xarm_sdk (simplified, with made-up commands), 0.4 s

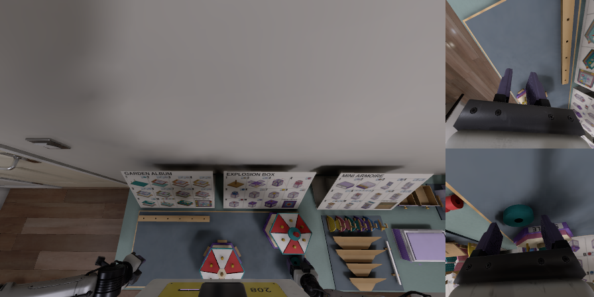R -15 -365 41, 41 0 -91, 1 100 0, 72. L 21 343 215, 0 0 -100, 86 -51 0, 28. Base. Head 0 69. Camera 216 0 995, 36 0 -93, 0 -100 0
right.set_servo_cartesian([-15.4, -365.3, 41.5, 179.7, 24.3, 179.5])
right.set_gripper_position(648)
left.set_servo_cartesian([21.1, 342.7, 214.9, 179.9, -0.1, 59.6])
left.set_gripper_position(257)
base.move(0.0, 0.0, 0.0)
head.move(0.1, 68.7)

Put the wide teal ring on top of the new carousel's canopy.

right.set_servo_cartesian([-15.8, -365.3, 31.9, 179.7, 24.2, 179.5])
left.set_servo_cartesian([21.3, 342.5, 214.9, 179.9, -0.1, 59.6])
base.move(0.0, 0.1, 0.0)
